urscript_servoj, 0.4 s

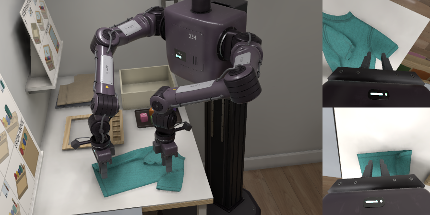R joints 95 -3 -123 56 -63 19 -4, 582 -11 56, 4 -2 -100, -40 -92 0, 21. L joints 98 38 -116 114 -67 -2 -40, 406 140 64, 0 -2 -100, 41 91 -2, 30. Torso joints 733. Base. Camera 1279 1072 1096, -58 -63 -52, -71 70 -5
servoj([1.6526, -0.0515, -2.1516, 0.9813, -1.1064, 0.3326, -0.0637]) # right
rq_move(207) # right
servoj([1.7084, 0.6560, -2.0306, 1.9827, -1.1677, -0.0418, -0.7022]) # left
rq_move(186) # left
set_torso([0.733])
set_base([0.000, 0.000, 0.0000])

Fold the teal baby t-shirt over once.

servoj([1.6103, -0.2075, -2.1888, 0.7919, -1.1156, 0.3649, -0.0705]) # right
servoj([1.7176, 0.7070, -2.0853, 1.9339, -1.1342, -0.0413, -0.7947]) # left
